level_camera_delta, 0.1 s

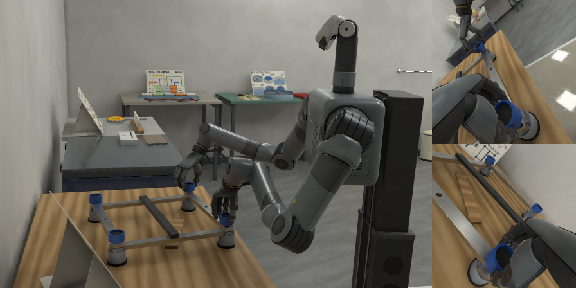R -93 607 1926, -1 100 0, -78 -1 -63, 44, tips 17 19 123, 27 80 125, 6 79 124, -15 73 121. L 56 609 1574, -1 100 -6, 39 -5 -92, 44, tips 17 -16 124, 26 -77 125, 6 -77 125, -15 -71 121. Base. Camera 712, 1 22 98, 100 -3 0

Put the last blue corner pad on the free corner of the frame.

R500502500500500500485t502518496i499489499m500493499r500500500 L500502501500500500485t500486498i500507499m500505499r500500500 B500500500
